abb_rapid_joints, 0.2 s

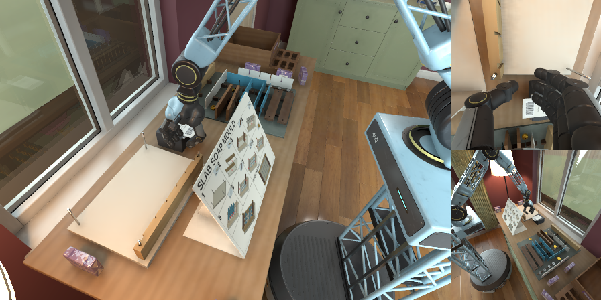R joints 11 42 3 107 -5 23 9, 734 -108 124, 14 -3 -99, 96 -24 15, 27, tips 0 -27 176, 30 24 178, 0 24 178, -30 25 178. Torso joints 602. Base. Camera 549 500 726, 4 -70 -72, -99 -12 6
MoveAbsJ [11.2,41.6,2.7,106.7,-4.8,23.4,9.1], vmax, fine, tool0;
g_MoveTo 27.3;
Set_thumb [0.0,-26.7,175.5];
Set_index [30.3,24.3,177.9];
Set_middle [0.0,23.9,177.8];
Set_ring [-30.3,24.6,178.3];
Set_torso [602.1];
Set_base [0.0,0.0,0.0];

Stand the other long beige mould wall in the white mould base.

MoveAbsJ [17.4,42.8,4.6,103.9,-5.7,25.2,4.7], vmax, fine, tool0;
Set_thumb [0.0,-26.8,175.4];
Set_index [30.3,24.5,177.8];
Set_middle [0.0,24.0,177.8];
Set_ring [-30.3,24.4,178.4];
